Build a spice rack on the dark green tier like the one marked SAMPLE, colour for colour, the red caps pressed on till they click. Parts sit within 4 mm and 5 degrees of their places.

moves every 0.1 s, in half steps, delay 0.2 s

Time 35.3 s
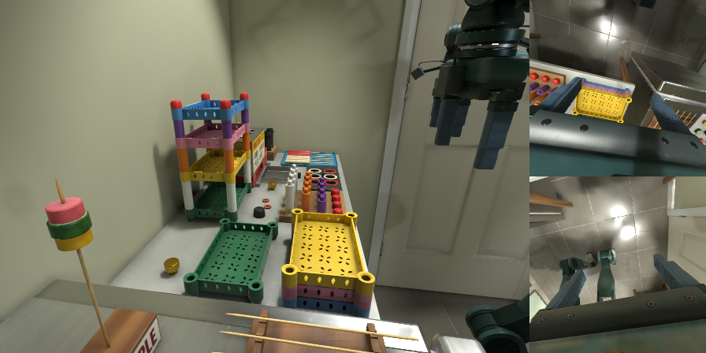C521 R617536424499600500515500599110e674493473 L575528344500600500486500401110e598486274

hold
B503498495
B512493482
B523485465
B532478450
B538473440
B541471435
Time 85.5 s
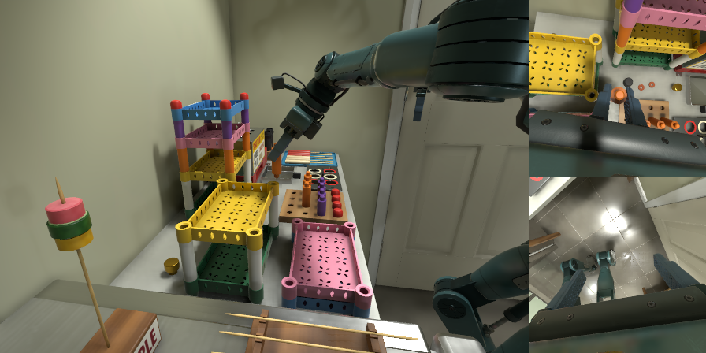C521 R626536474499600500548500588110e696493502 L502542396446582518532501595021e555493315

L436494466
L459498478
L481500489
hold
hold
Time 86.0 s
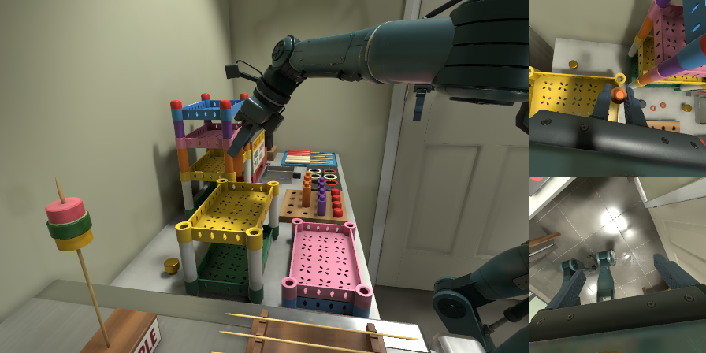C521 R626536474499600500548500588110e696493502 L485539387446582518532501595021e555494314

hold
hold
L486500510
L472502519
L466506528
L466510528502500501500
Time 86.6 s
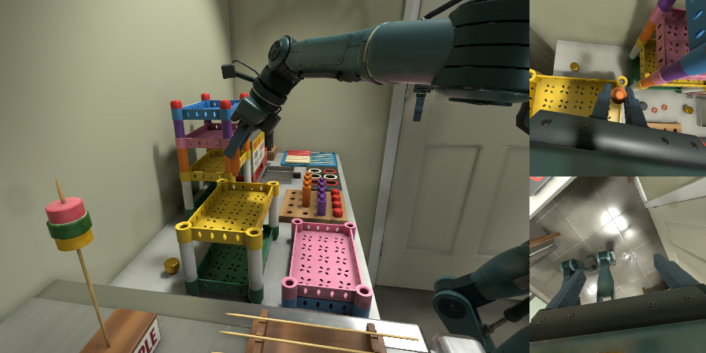C521 R626536474499600500548500588110e696493502 L482539388446582517532501595021e554495317

L474516518
L486518510
L494520504
L497522501e498502506
L500522500
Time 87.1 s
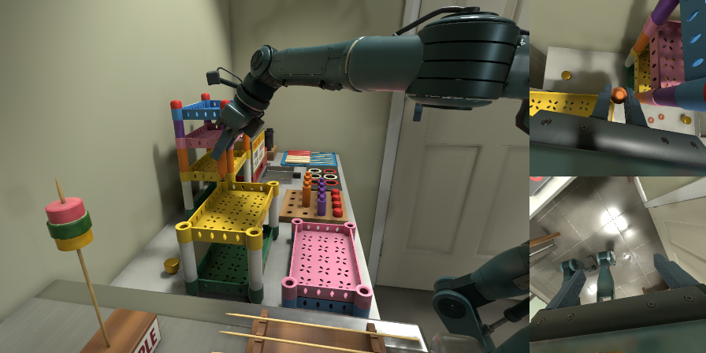C521 R626536474499600500548500588110e696493502 L476542393446582518532500595021e553497325

L500518500
L500512500
hold
hold
L500502500500500500510
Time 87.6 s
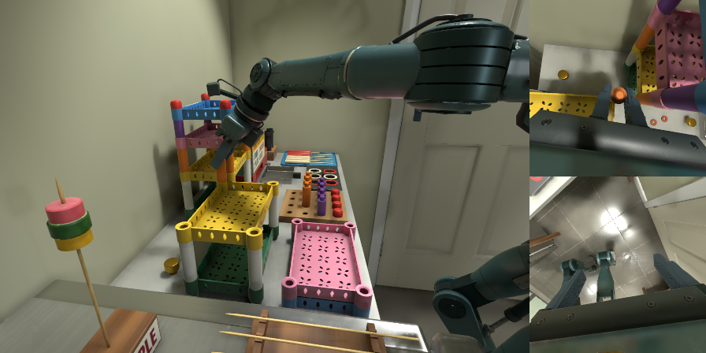C521 R626536474499600500548500588110e696493502 L476547393446582518532500595021e553498325

hold
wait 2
L500498500
hold
L504490500
L511478498
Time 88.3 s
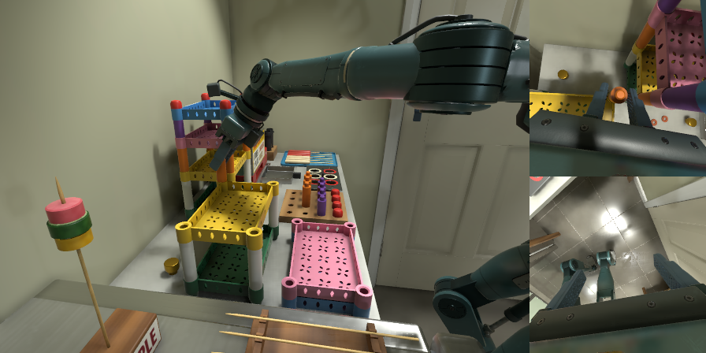C521 R626536474499600500548500588110e696493502 L476547393446582518532500595031e553498325

L523468496
L537460497
L554474503
L569498515
L582524526
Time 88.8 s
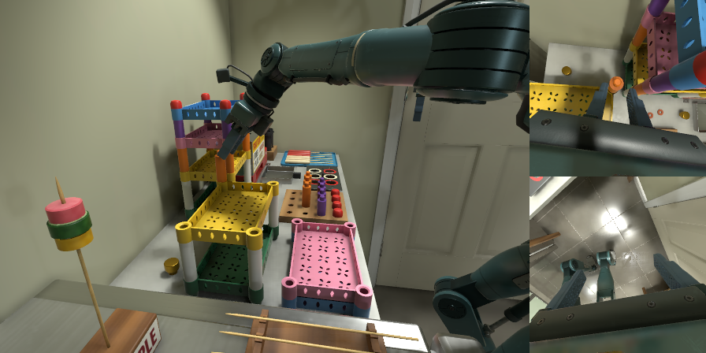C521 R626536474499600500548500588110e696493502 L484539393445582518532500595031e554494319

L594536533
L601544537
L599548543
L593552549e496510539
L587554553
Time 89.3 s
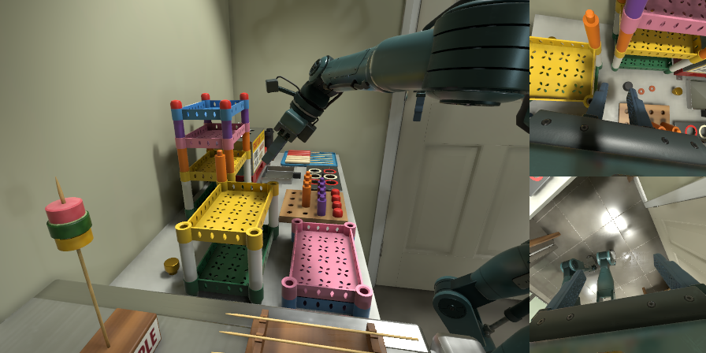C521 R626536474499600500548500588110e696493502 L509549402445582518532500595031e554496319

L580554555
L570554554
L553546547
L534532534
L521518518
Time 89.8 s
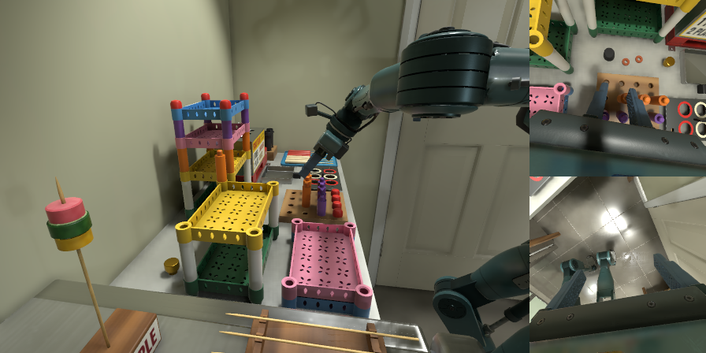C521 R626536474499600500548500588110e696493502 L530563416445582518532500595031e554501333

hold
hold
hold
L490506503
L483514506
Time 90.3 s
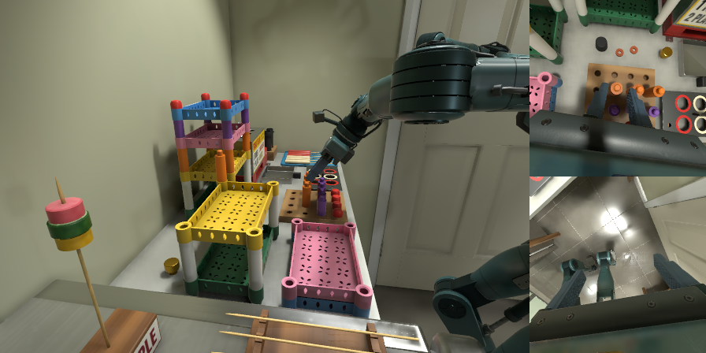C521 R626536474499600500548500588110e696493502 L532565418446582518532500595031e554503336

L483524506498500499500
L488532504
L493540502e502514507
L497542501
L500534500
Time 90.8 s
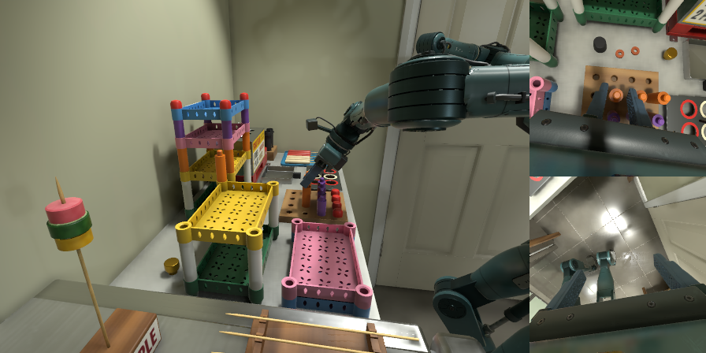C521 R626536474499600500548500588110e696493502 L529572419446582517532501595031e554506338

L500522500500500500469
L500510500
hold
hold
hold
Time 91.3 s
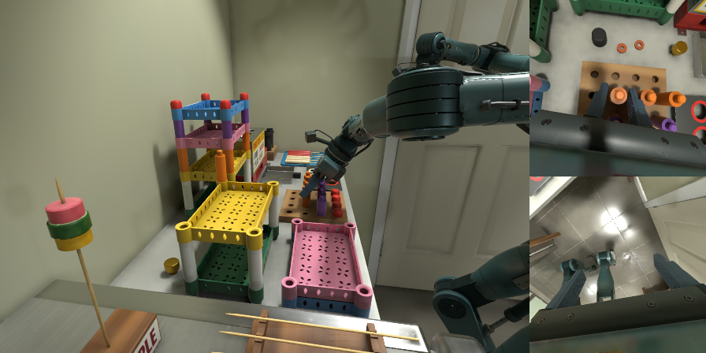C521 R626536474499600500548500588110e696493502 L529578420446582517532501595031e555509339

L500500500
hold
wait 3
L500498500
L500484500
L499468497
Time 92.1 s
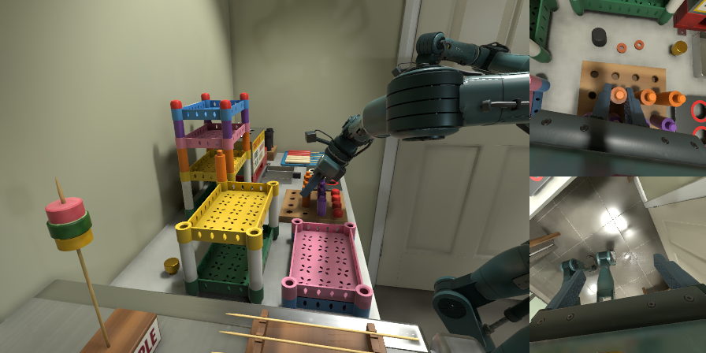C521 R626536474499600500548500588110e696493502 L529578420446582517532501595021e555509339

L496450488
L490436475
L480434450
L471440428e496464424
L465440415e502462409
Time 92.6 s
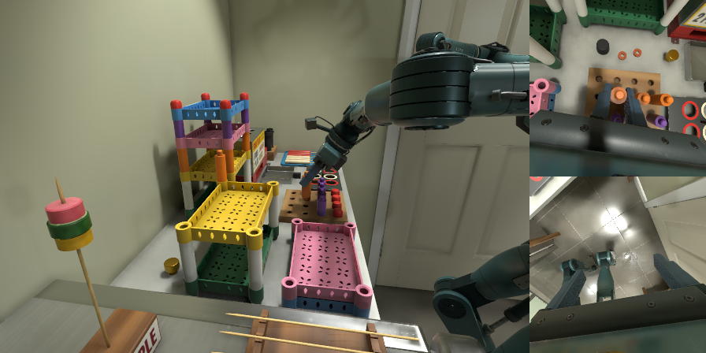C521 R626536474499600500548500588110e696493502 L527565416446582518532501595021e553502331

L465438410e508466403
L463440410e514472409
L461442409
L456448407
L449456407500500500500
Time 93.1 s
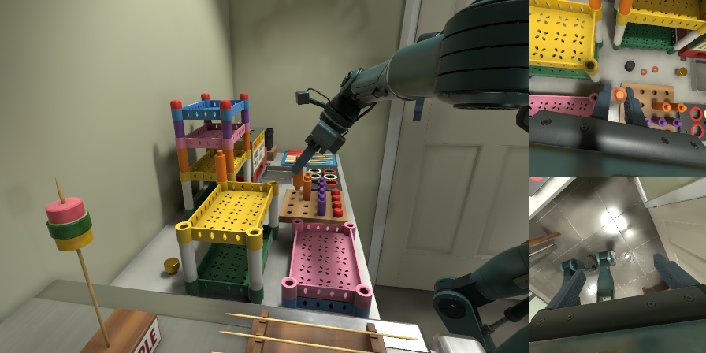C521 R626536474499600500548500588110e696493502 L518549392446582518532500595021e556494306

L440466408
L433476409
L428486412e524502453
L426494413e520502465
L423498414
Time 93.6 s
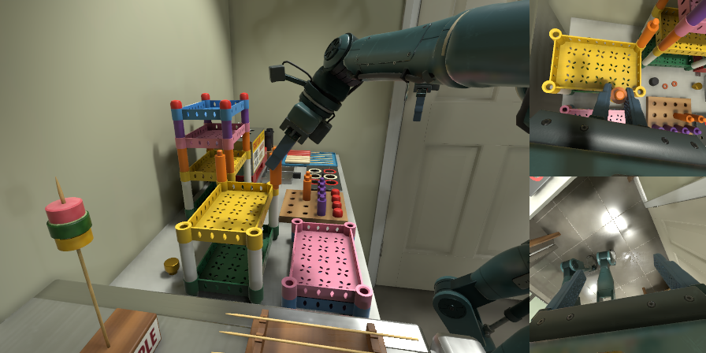C521 R626536474499600500548500588110e696493502 L502539367446582518532500595021e563494287

L422502416
L427502422
L436500430
L453498448
L471500468
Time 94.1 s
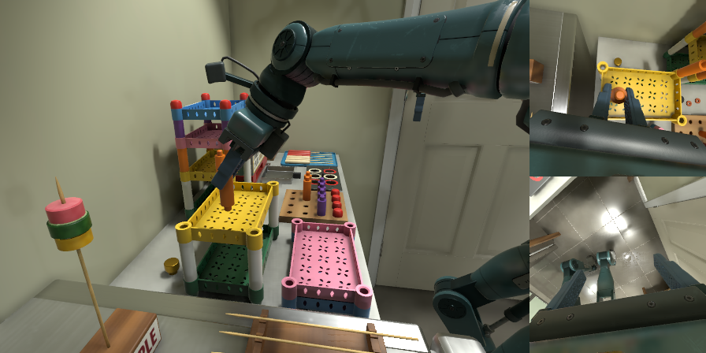C521 R626536474499600500548500588110e696493502 L482539344446583518532500595021e566496283

L486500486
hold
hold
hold
hold
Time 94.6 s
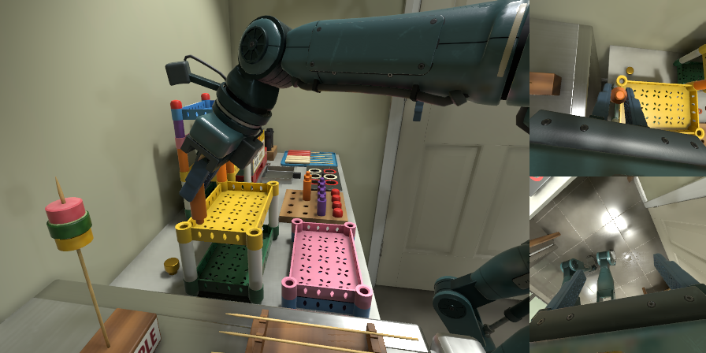C521 R626536474499600500548500588110e696493502 L476539338446582518532500595021e566496283

L486500510
L472502519
L464508527
L465510525
L474514518
L486518510
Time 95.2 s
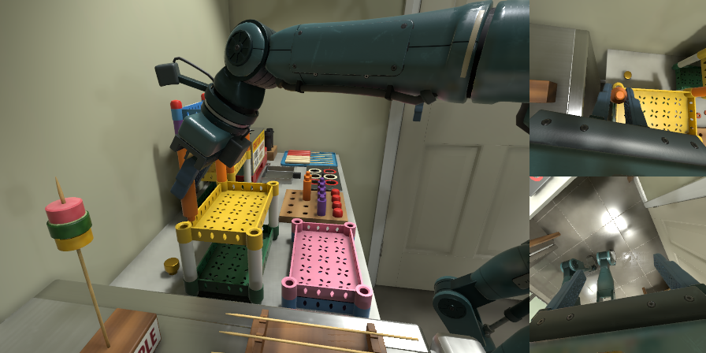C521 R626536474499600500548500588110e696493502 L470540342446582518532500595021e561497291

L494520504e497498508
L499522502
L500520500
L501520498
L501512498
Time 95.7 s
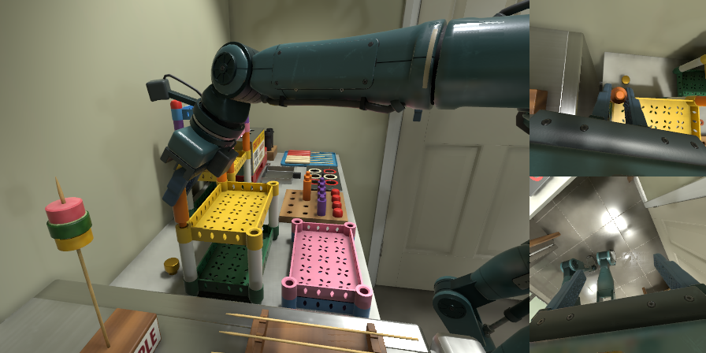C521 R626536474499600500548500588110e696493502 L467545344446582518532500595021e560497294

hold
L500504500
hold
L500504500500500500510
L500502500
hold
